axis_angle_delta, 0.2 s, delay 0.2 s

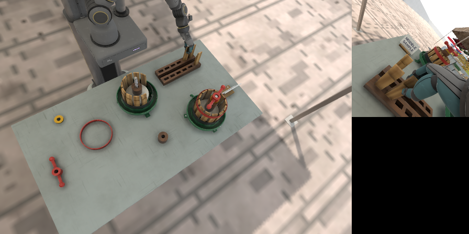R 301 378 877, 0 0 -100, 100 0 0, 7, tips 13 29 104, 20 49 106, 6 49 105. Base. Camera 856 -231 1775, -25 32 -92, 56 82 13

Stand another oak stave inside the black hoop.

position: 2.0 -4.6 5.9; rotation: 0.00 0.00 -1.00 22.8; gripper: 0.0; thumb: 0.2 1.5 -0.6; index: -0.2 -0.9 -0.3; middle: -0.1 -0.8 -0.3
base: 0.0 0.0 0.0
